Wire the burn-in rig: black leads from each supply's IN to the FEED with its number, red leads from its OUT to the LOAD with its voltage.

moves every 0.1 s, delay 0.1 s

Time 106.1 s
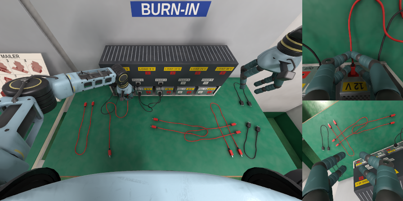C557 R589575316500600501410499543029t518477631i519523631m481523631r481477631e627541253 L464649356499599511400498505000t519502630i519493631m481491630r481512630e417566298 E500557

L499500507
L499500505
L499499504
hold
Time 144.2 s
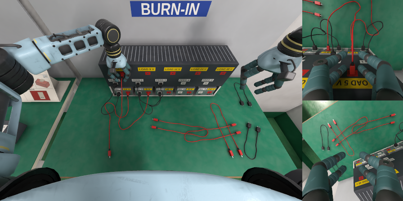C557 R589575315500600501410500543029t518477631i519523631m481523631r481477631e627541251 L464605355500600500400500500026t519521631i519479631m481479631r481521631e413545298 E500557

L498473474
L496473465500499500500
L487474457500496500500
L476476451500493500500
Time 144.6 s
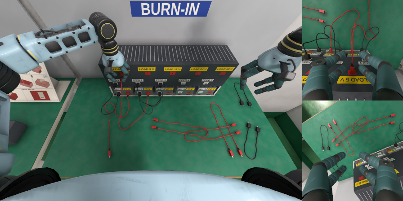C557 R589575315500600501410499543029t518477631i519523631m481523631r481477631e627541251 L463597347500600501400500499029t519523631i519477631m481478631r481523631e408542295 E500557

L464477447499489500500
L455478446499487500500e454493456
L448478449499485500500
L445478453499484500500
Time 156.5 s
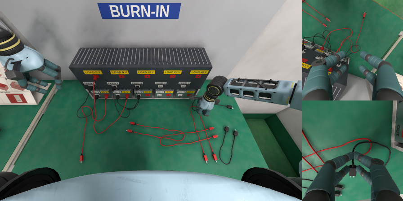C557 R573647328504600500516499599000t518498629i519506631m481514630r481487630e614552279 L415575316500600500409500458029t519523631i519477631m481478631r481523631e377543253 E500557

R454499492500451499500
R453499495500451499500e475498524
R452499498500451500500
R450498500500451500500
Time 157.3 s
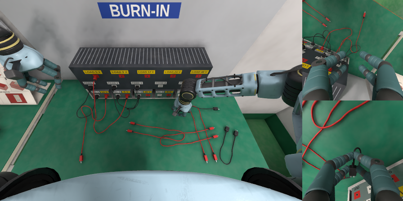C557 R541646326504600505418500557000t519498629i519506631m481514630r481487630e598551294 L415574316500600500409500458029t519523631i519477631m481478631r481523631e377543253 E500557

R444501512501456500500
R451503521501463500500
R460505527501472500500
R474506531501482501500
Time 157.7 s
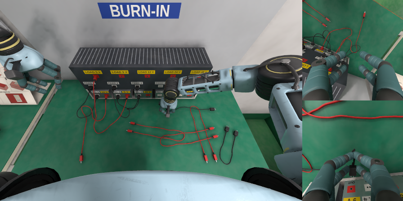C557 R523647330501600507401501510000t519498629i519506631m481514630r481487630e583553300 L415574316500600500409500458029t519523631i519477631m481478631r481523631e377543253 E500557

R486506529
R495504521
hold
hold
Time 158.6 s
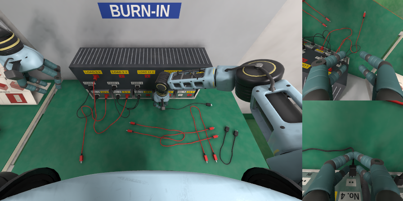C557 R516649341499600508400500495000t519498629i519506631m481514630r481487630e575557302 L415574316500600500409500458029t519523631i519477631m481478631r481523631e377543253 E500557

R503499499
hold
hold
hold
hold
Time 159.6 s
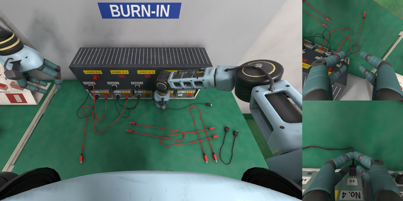C557 R517649343500600507400500495000t519498629i519506631m481514630r481487630e574558302 L415574316500600500409500458029t519523631i519477631m481478631r481523631e377543253 E500557

R501499508
R501499507e494499501
R501499507501500500500
R501499507502500500500
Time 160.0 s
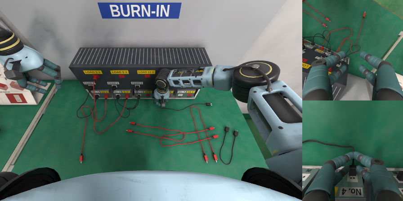C557 R517649346499600507400500495000t519498629i519506631m481514630r481487630e573558303 L415574316500600500409500458029t519523631i519477631m481478631r481523631e377543253 E500557

R500499508
R501498510503500500500
R501498512504500500500
R501498514
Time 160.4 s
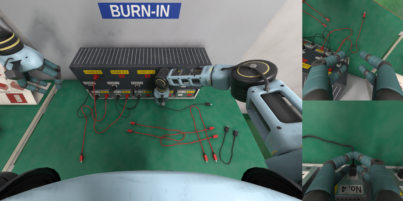C557 R517649348500600509400500495000t519498629i519506631m481514630r481487630e571558303 L415574316500600500409500458029t519523631i519477631m481478631r481523631e377543254 E500557

R501499516504500500500
R501500512503500500500
Rm500449444
R502500508
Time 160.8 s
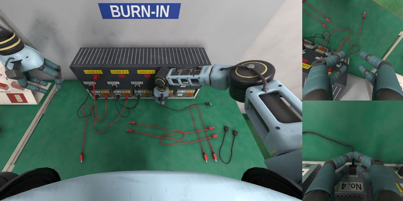C557 R516649351500599511400500495000t519498629i519506631m481514630r481487630e570559305 L415574317500600500409500458029t519523631i519477631m481478631r481523631e377543255 E500557

R501499506
R501499505
hold
hold
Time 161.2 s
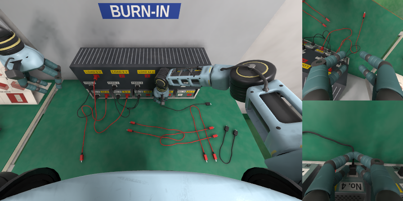C557 R517649350500599512400501495000t519498629i519506631m481514630r481487630e571558304 L415574316500600500409500458029t519523631i519477631m481478631r481523631e377543255 E500557

hold
R501499502
R501499499t500536466i500451437m500449445r500550445
Rt500526479i500457458m500456463r500544463
R501499499t500502496i500484488m500481490r500519490
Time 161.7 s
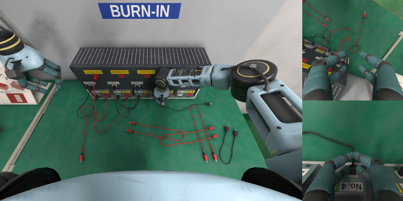C557 R517649350500599513400500495000t519498629i519506631m481514630r481487630e572558304 L415574316500600500409500458029t519523631i519477631m481478631r481523631e377543254 E500557

Rt500482501i500513499m500505500r500494500
Rt500480502i500518501m500509501r500490501
Rt500480503i500521502m500509501r500490501
Rt500492501i500513501r500493501
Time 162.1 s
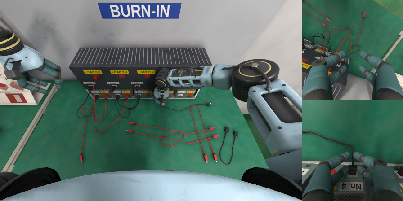C557 R517649349500599513400500495012t519484630i519513630m481518630r481482630e572558303 L415574316500600500409500458029t519523631i519477631m481478631r481523631e377543253 E500557

R501500498t500499500i500504500m500502500r500498500
R501498497i500499500
R501489493m500499500r500501500
R501479486
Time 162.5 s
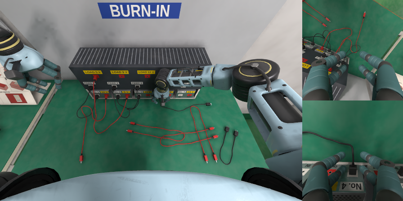C557 R517649349500599513400500495031t519477631i519524631m481523631r481477631e572557303 L415574316500600500409500458029t519523631i519477631m481478631r481523631e377543253 E500557

R503471470500503501500e520477498
R506470454500506500500e525472496
R514477446499511500500e529476492
R524486447498516500500e532484490
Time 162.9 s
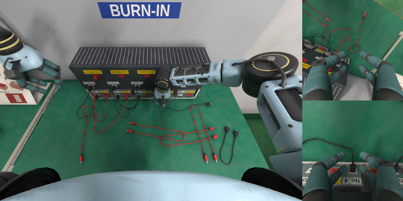C557 R517641341500599514400500498030t519477631i519523631m481523631r481477631e578551302 L415574316500600500409500458029t519523631i519477631m481478631r481523631e377543253 E500557

R539495458497522500500e538490486
R553501469497528501500e543495481
R567505481496534501500e549498475
R577506489496540501500e553501468
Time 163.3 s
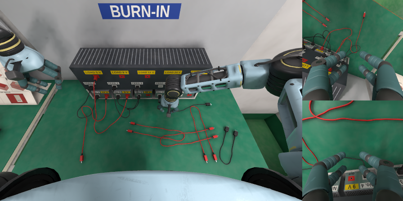C557 R527638327502599512402500519030t519477631i519523631m481523631r481477631e590547298 L415575316500600500409500458029t519523631i519477631m481478631r481523631e377543253 E500557

R583506495496544502500e554500462
R585507497496546502500e552507457
R583507500497545502500e546510456
R579507502497543502500e537511458
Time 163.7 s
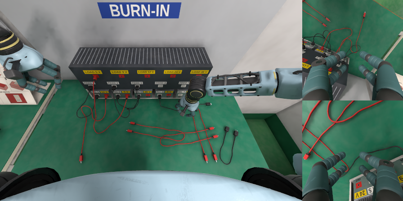C557 R552640324504600507421499561030t519477631i519523631m481523631r481477631e608547286 L415574316500600500409500458029t519523631i519477631m481478631r481523631e377543253 E500557

R570506508498538502500
R560504516498534502500
R548503527499530501500
R538502537499527501500
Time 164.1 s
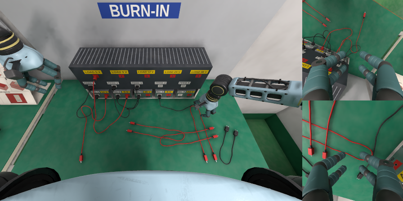C557 R576642327502600502456499590030t519477631i519523631m481523631r481477631e618550274 L414574316500600500409500458029t519523631i519477631m481478631r481523631e377543254 E500557

R529504545500525501500
R522508548500522501500
R514514540501518501500
R508518527501513501500
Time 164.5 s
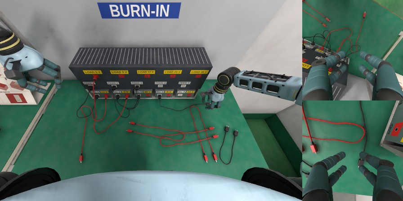C557 R588643340501600500485501599030t519477631i519523631m481523631r481477631e615552278 L415574316500600500409500458029t519523631i519477631m481478631r481523631e377543253 E500557

R503515513501508500500
R501508505501504500500
hold
hold
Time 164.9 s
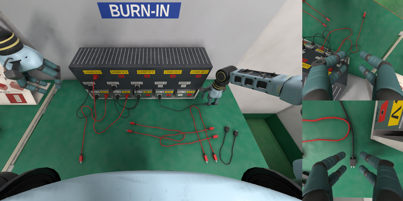C557 R590648346500600500497500600030t519477631i519523631m481523631r481477631e610555283 L415574316500600500409500458029t519523631i519477631m481478631r481523631e377543253 E500557

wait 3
R499500499
hold
hold
R499505499500501500500
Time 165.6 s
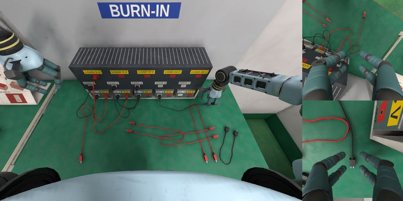C557 R589649347500600500497500600030t519477631i519523631m481523631r481477631e610556283 L415574316500600500409500458029t519523631i519477631m481478631r481523631e377543253 E500557

R499511499500502500500e494503505
R499517499500503500500
R499520500
R499519499
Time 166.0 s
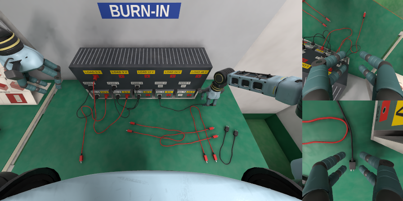C557 R589653347500600500499500600030t519477631i519523631m481523631r481477631e609557284 L415574316500600500409500458029t519523631i519477631m481478631r481523631e377543253 E500557

R499515499
R500509499
R501505499
hold
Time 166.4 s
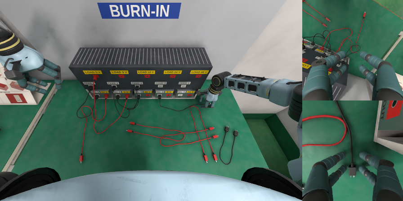C557 R589657347500600500500500600030t519477631i519523631m481523631r481477631e607560285 L415574316500600500409500458029t519523631i519477631m481478631r481523631e377543253 E500557

hold
R500500499
Rt500505500i500496500m500495500r500505500
hold
Ri500496500m500495500r500505500
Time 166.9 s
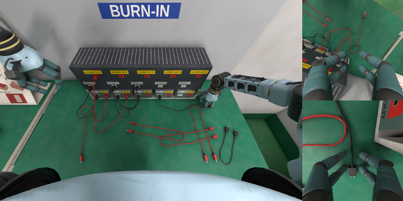C557 R589658347500600500500500600026t519479631i519521631m481521631r481479631e607560286 L415574316500600500409500458029t519523631i519477631m481478631r481523631e377543253 E500557

Rt500505500i500496500m500495500r500505500
Rt500505500i500496500m500494500r500505500
Ri500496500r500505500
Rt500505500i500496500m500494499r500505500
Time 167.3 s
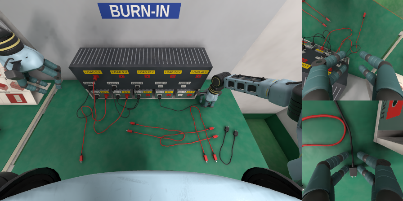C557 R589658347501600500500500600015t519485631i519517631m481518632r481485631e607560286 L415575316500600500409500458029t519523631i519477631m481478631r481523631e377543253 E500557

Rt500505500i500496500m500498499r500500499
Rt500505500i500496500r500499499
Rt500505500i500496500
Rt500505500i500496500
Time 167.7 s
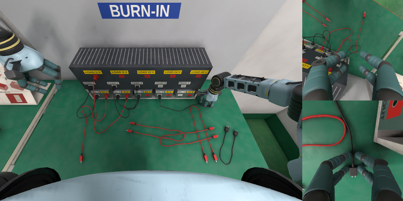C557 R589658347501600500500500600005t519491631i519512631m481519632r481484631e607560286 L415574316500600500409500458029t519523631i519477631m481478631r481523631e377543253 E500557

Rt500505500i500496500m500499499
Rt500505500i500501500m500499500r500499500
Rt500506500
Rt500502499i500497499m500498500r500501500
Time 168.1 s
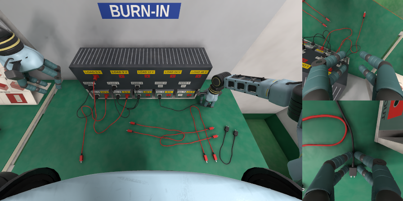C557 R589658347500600500500500600001t519494632i519512631m481518631r481484631e607560286 L415574316500600500409500458029t519523631i519477631m481478631r481523631e377543254 E500557

Rt500519489i500471484m500472487r500527487
Rt500532474i500452460m500453464r500547464
Rt500541460i500448437m500448442r500552443
R500499500m500449443
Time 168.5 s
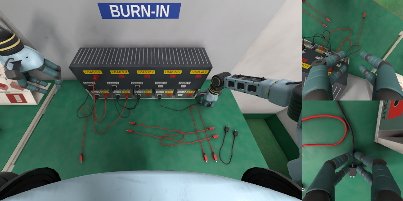C557 R589658347500600500500500600000t519495631i519511631m481515631r481487630e607560286 L415575316500600500409500458029t519523631i519477631m481478631r481523631e377543254 E500557

R500496500t500540461i500449438r500550444
R500490500
R500483499
R500478498
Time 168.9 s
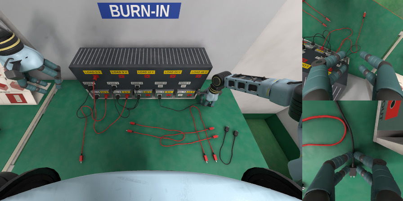C557 R589656347500600500500500600000t519495631i519510630m481515630r481487630e607559285 L415574316500600500409500458029t519523631i519477631m481478631r481523631e377543253 E500557

R501474498
R501478499
R501485499
hold
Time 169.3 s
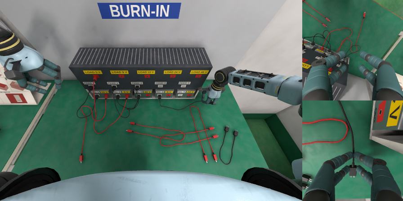C557 R589649347500600500500500600000t519495631i519510630m481515630r481487630e610556284 L415574316500600500409500458029t519523631i519477631m481478631r481523631e377543253 E500557

hold
hold
hold
R490496490500496500500
R480492479500490500500e506490495
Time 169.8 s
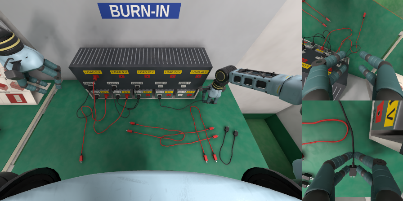C557 R589648347500600500500500600000t519495631i519510630m481515630r481487630e610555283 L415574316500600500409500458029t519523631i519477631m481478631r481523631e377543253 E500557

R466486466500481500500
R456482455500473499500
R449480449500465499500
R447479446500461498500
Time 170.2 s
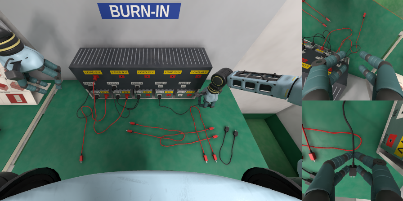C557 R578644336501600501478500598000t519495631i519510630m481515630r481487630e613552280 L415575316500600500409500458029t519523631i519477631m481478631r481523631e377543253 E500557

R446479449499458499500
R447480454499459498500e495490506 Le500500500
R448481463499461499500e488489514
R448482474500463499500
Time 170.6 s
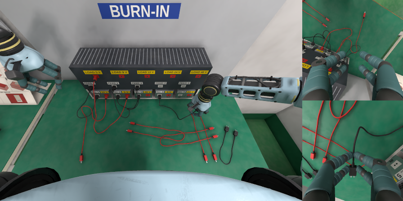C557 R560637321503600502437500578000t519495631i519510630m481515630r481487630e615548279 L415575316500600500409500458029t519523631i519477631m481478631r481523631e377543253 E500557

R447483487500464499500
R446483498500465499500
R441482511500464499500
R438482520501463499500e451493535
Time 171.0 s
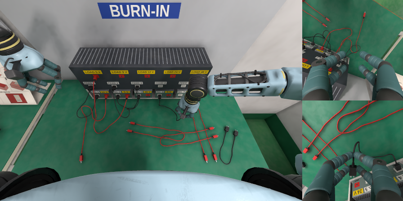C557 R543631317504600503412502547000t519495631i519510630m481515630r481487630e607545287 L415574316500600500409500458029t519523631i519477631m481478631r481523631e377542253 E500557

R438483528501464500500e448494532
R443486533501467500500e448496527
R453491538501474500500
R465495541501481501500
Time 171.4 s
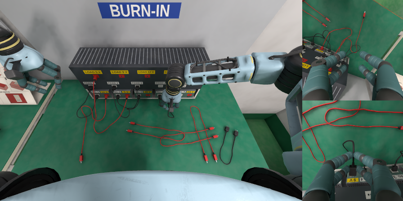C557 R524626327503600505400503509000t519495631i519510630m481515630r481487630e591543297 L415574316500600500409500458029t519523631i519477631m481478631r481523631e377542253 E500557

R479500539501489501500
R490502534
R497503522
hold
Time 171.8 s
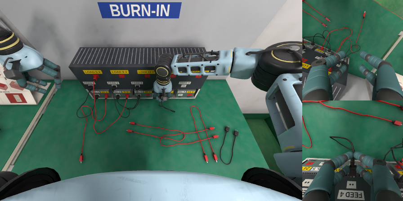C557 R516626339502600505400502495000t519495631i519510630m481515630r481487630e580545302 L415574316500600500409500458029t519523631i519477631m481478631r481523631e377542253 E500557

hold
hold
hold
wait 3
R502500499
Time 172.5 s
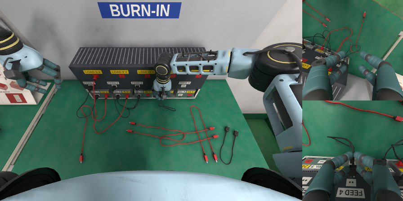C557 R516626341502600506400502496000t519495631i519510630m481515630r481487630e579546302 L415574316500600500409500458029t519523631i519477631m481478631r481523631e377542253 E500557

hold
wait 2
R502499503
R503499507499500501500
R503499509
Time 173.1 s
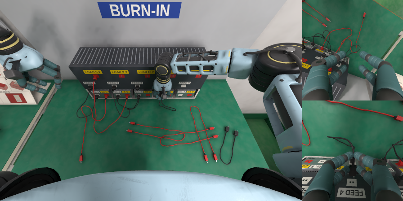C557 R516626341502600506400502496000t519495631i519510630m481515630r481487630e579546302 L415574316500600500409500458029t519523631i519477631m481478631r481523631e377542253 E500557

R502499510
R501499509
R501499508
R501499507
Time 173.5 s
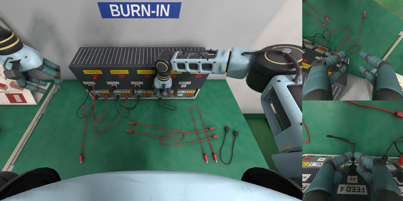C557 R517626345501600505400501496000t519495631i519510630m481515630r481487630e578547302 L415574316500600500409500458029t519523631i519477631m481478631r481523631e377542253 E500557

R501499506
R501499507501500500500
R501499508503500500500
R501498510504500500500
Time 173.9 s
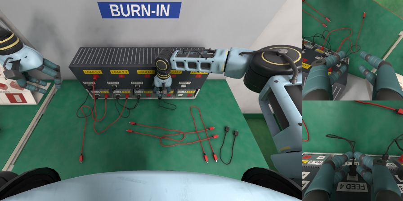C557 R517626347501600505400501496000t519495631i519510630m481515630r481487630e577548303 L415574316500600500409500458029t519523631i519477631m481478631r481523631e377542253 E500557

R501498512505500501500
R501498514505500501500i500450439
R501499516505500501500e495495501
R502499515504500500500e496496501
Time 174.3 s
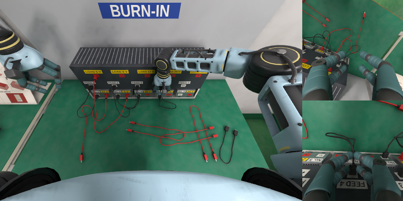C557 R517626351500600509400501495000t519495631i519510630m481514630r481487630e576548304 L415574316500600500409500458029t519523631i519477631m481478631r481523631e377542255 E500557

R501499511
R501499508m500449444
R501499506
R501499505
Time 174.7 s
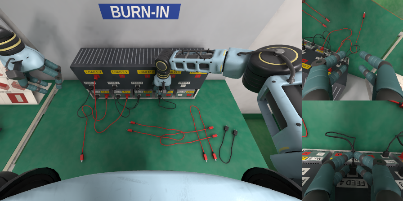C557 R517627351501599511400501495000t519495631i519510630m481514630r481487630e575548305 L415575317500600500409500458029t519523631i519477631m481478631r481523631e377543255 E500557

hold
hold
hold
R501499502
R501499499t500540463i500450441m500449445r500550445
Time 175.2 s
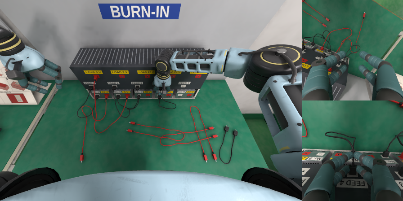C557 R517627350501599511400501495000t519495631i519510630m481514630r481487630e576548304 L415575316500600500409500458029t519523631i519477631m481478631r481523631e377542255 E500557

R501499498t500530476i500456460m500456463r500543463
Rt500506494i500483490m500480490r500518490
Rt500485500i500509500m500505500r500494500
Rt500483501i500514501m500508501r500490501
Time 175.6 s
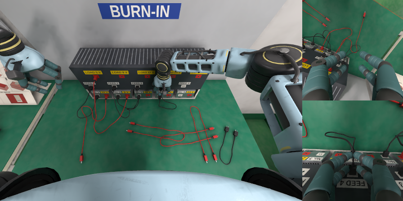C557 R517627349501599512400501495000t519492630i519509630m481515630r481486630e577547302 L415575316500600500409500458029t519523631i519477631m481478631r481523631e377542253 E500557

Rt500482501i500518502m500509501r500490501
Rt500492501i500511502
Rt500499500i500503500m500502500r500498500
R501497498
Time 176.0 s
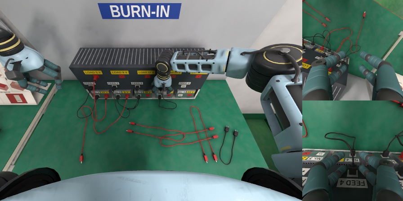C557 R517626349501599512400501495032t519475631i519524631m481523631r481476631e577547302 L415575316500600500409500458029t519523631i519477631m481478631r481523631e377542253 E500557

R501489494i500499500r500501500
R501479487
R503474476
R506474466
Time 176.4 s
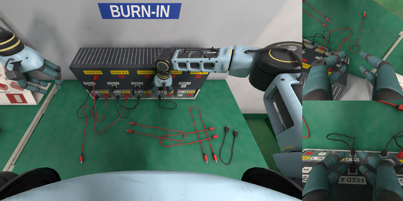C557 R517623347501599512400501495030t519477631i519523631m481523631r481477631e579545302 L415575316500600500409500458029t519523631i519477631m481478631r481523631e377542253 E500557

R519480461499502500500e530484488
R535487460499505500500e540485482
R554495461498508500500e551490474
R568501463497511500500e560496465
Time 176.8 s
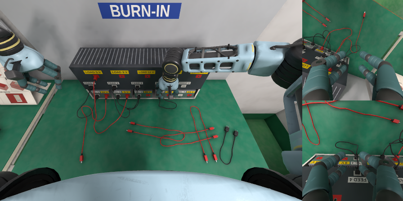C557 R523616335501599512400501498030t519477631i519523631m481523631r481477631e588540298 L415575316500600500409500458029t519523631i519477631m481478631r481523631e377542253 E500557

R576505465496513500500e563501457
R579507466496514500500e561506450
R579511466496515500500e558510443
R578515467496516500500e551514439
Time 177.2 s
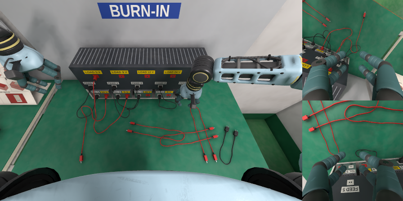C557 R547617324501600509401500512030t519477631i519523631m481523631r481477631e607539285 L415574316500600500409500458029t519523631i519477631m481478631r481523631e377542253 E500557

R577521468496516501500e544517436
R576526469496517501500e536521435
R574531469496516501500e529523435
R574535469496516500500
